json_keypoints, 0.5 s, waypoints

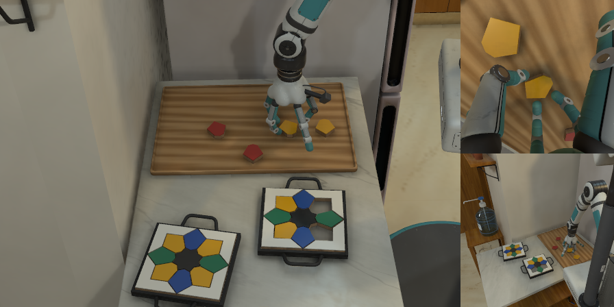R 511 -11 30, 0 0 -100, 97 25 0, 53, tips 0 -35 147, 113 -37 129, 20 28 147, -20 27 147, -111 -36 131. Base. Camera 347 1320 1138, 17 -72 -67, -98 -20 -4
{"arm": {"points": [511.3, -10.7, 150.1, 475.8, -20.0, 30.2, 546.1, -1.7, 30.0], "thumb": [0.0, -34.6, 147.1], "index": [112.6, -36.5, 129.0], "middle": [19.8, 27.9, 147.0], "ring": [-20.5, 27.4, 147.1], "little": [-110.9, -35.8, 131.1]}, "base": [0.0, 0.0, 0.000]}

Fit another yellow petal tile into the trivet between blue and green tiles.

{"arm": {"points": [511.1, -11.0, 144.2, 482.8, -18.3, 24.3, 538.9, -3.7, 24.2], "thumb": [0.0, -26.1, 146.1], "index": [112.2, -36.7, 129.4], "middle": [15.0, 21.4, 146.1], "ring": [-15.2, 20.9, 146.2], "little": [-112.9, -36.8, 129.1]}, "base": [0.2, 0.0, 0.000]}
